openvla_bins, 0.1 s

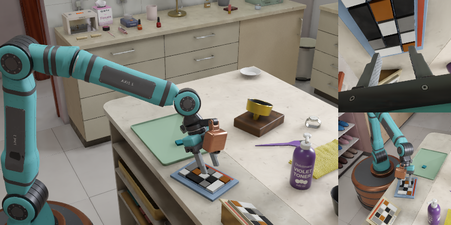R 132 175 1334, 33 93 14, 71 -35 61, 48. Camera 849, -3 -88 -47

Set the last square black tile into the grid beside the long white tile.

120 114 133 129 127 129 111
